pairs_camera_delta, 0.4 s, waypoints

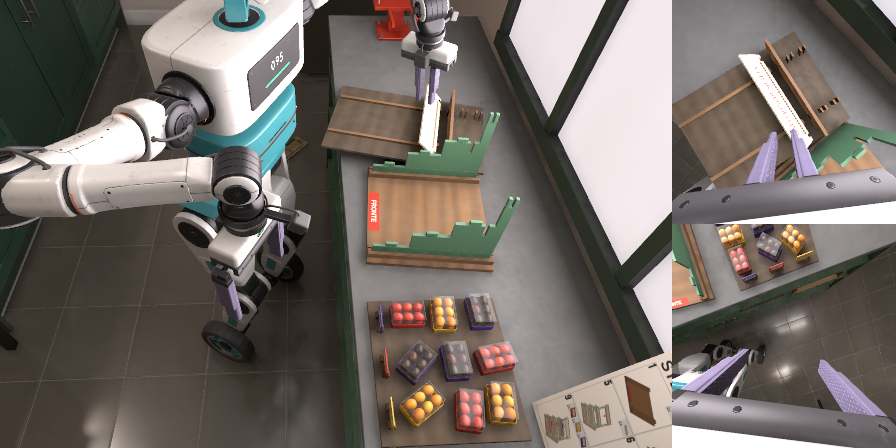R -137 95 833, -4 61 79, -43 71 -56, 128. L 241 -342 1301, 9 58 81, 81 43 -40, 24. Base. Camera 1816, 4 -61 -79

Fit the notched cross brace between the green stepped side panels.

R: position x=+0 y=+0 z=+0 | L: position x=-30 y=+35 z=+33 rotation rx=-2.4 ry=+18.2 rz=+28.7 | base forward=+0 left=+0 turn_left=+0.0
